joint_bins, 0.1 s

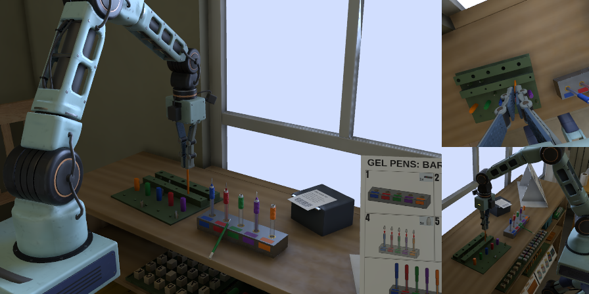R joints -12 27 -7 98 4 55 12, 526 50 126, 0 0 -100, -15 -99 0, 4. Torso joints 283. Camera -509 -759 644, 78 52 -34, 56 -83 -1

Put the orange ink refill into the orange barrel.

128 127 128 128 128 129 128 0 128
